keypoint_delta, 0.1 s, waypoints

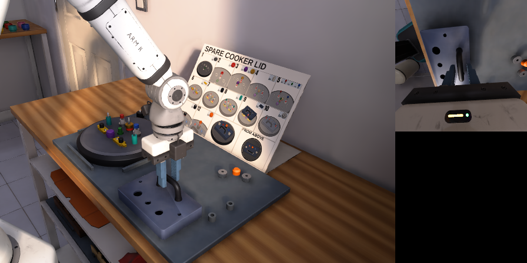R -54 473 626, 0 100 1, 74 -1 67, 28. Base. Camera 557, 1 48 87, 100 -3 0

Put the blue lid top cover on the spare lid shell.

R500499500520501518479501481 B500500500
